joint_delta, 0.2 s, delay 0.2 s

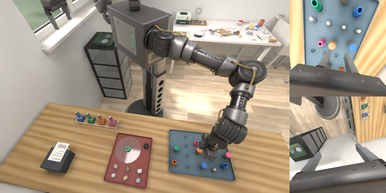R joints 159 25 -121 116 -74 54 -139, 390 -228 1352, 1 -9 -100, 79 61 -5, 110. L joints 94 112 -118 95 -66 -3 27, 154 703 904, 0 -1 -100, 72 69 0, 43. Torso joints 824. Base. Camera 522 675 1646, -39 -50 -78, -78 63 -2

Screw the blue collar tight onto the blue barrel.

R499499500499500500500500 L479465452253554626352500 B500500500
